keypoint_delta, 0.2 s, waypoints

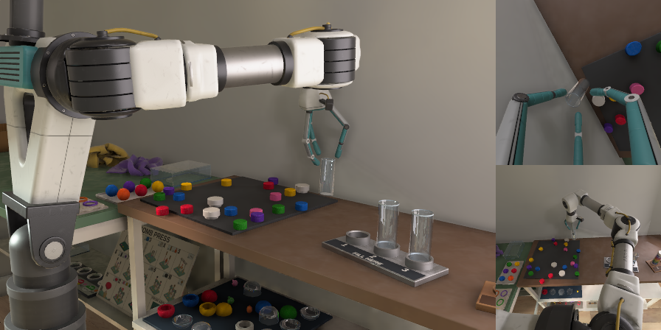R 205 268 1359, 21 95 24, -96 15 22, 55, tips 0 -34 199, 29 17 199, -29 17 199. Base. Camera 388, 0 21 98, 100 0 0

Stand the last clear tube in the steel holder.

R503521503503500499495502501t500500500i500500500m500500500 B500500500
